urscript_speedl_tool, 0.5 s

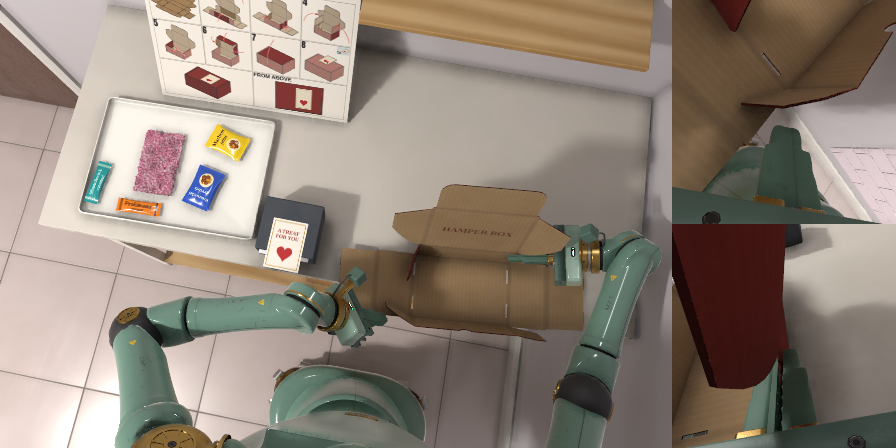R 348 1065 170, -93 36 6, 9 9 99, 2. L 77 1076 45, 69 72 -6, 37 -42 -83, 0. Base. Camera 1923, -1 98 22, 100 1 0

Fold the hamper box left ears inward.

speedl(in_tool([0.000, 0.000, 0.000, 0.00, 0.00, 0.00]), a=5) # right
rq_move(255) # right
speedl(in_tool([0.105, -0.040, 0.060, -0.09, -0.09, -0.73]), a=5) # left
rq_move(255) # left
set_base([0.000, 0.000, 0.000])
